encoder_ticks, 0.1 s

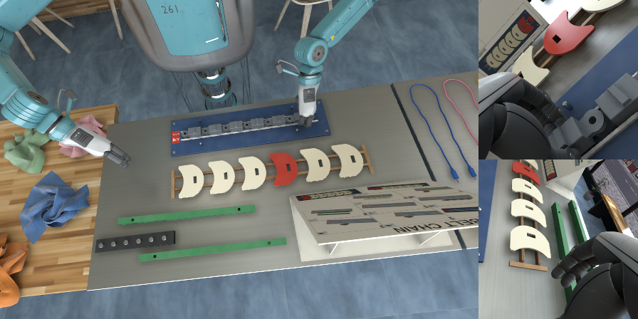R joints 63 68 -72 106 90 -48 -23, 453 -270 152, 0 0 -100, 58 81 0, 56, tips 15 11 124, 22 82 126, 4 82 125. L joints 32 73 -68 127 24 -58 69, 343 310 37, -14 2 -99, -99 0 14, 23, tips 15 -27 124, 21 -64 125, 4 -65 125. Torso joints 399. Base. Camera 755 119 736, -38 -5 -93, 11 99 -10
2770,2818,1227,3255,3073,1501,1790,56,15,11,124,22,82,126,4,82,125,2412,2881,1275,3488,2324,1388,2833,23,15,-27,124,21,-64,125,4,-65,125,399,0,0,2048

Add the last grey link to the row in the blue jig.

2770,2818,1227,3256,3073,1501,1790,56,15,11,124,22,83,126,4,82,125,2380,2888,1273,3500,2244,1408,2880,8,16,-39,121,20,-55,123,4,-59,124,399,0,0,2048
